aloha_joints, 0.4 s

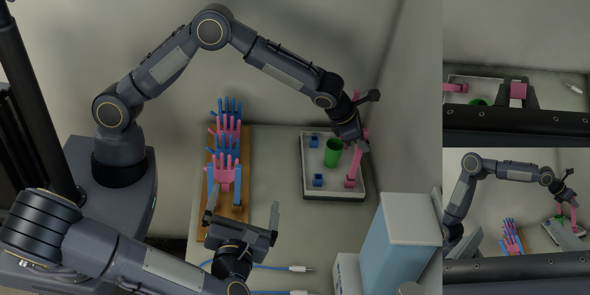R joints 16 24 6 100 62 84 68, 449 -97 367, -2 100 -7, 98 0 -21, 110. L joints 0 46 -4 68 -33 33 23, 717 273 197, 57 8 -82, 14 -99 0, 15. Torso joints 582. Base. Camera 519 -654 1112, -14 67 -73, 98 20 -1
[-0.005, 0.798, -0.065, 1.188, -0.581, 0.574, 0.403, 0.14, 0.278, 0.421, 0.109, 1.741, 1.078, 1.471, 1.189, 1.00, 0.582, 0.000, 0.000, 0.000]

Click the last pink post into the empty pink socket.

[-0.006, 0.793, -0.064, 1.190, -0.579, 0.580, 0.401, 0.36, 0.279, 0.419, 0.109, 1.745, 1.078, 1.471, 1.186, 1.00, 0.583, 0.000, 0.000, 0.000]
